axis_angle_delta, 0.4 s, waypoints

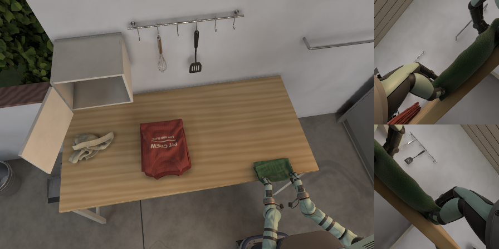R 492 -76 824, 82 5 -57, 57 4 82, 7, tips 13 31 103, 17 50 106, 4 51 105. L 490 86 824, 82 -4 -57, -57 3 -82, 7, tips 13 -28 104, 18 -48 106, 0 -48 106. Base. Camera 143 603 2335, 46 -7 -89, -15 -99 0

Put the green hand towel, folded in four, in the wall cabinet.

right position: 1.3 0.0 3.4; rotation: 0.10 -0.99 0.00 3.0; gripper: 0.0; thumb: 0.4 3.2 -1.8; index: -0.1 -2.5 -1.2; middle: 0.0 -1.1 -0.5
left position: 1.3 0.0 3.4; rotation: -0.04 -1.00 0.08 3.1; gripper: 0.0; thumb: 0.5 -3.6 -2.0; index: -0.3 2.6 -1.4; middle: 0.4 1.4 -0.7
base: 0.0 0.0 0.0
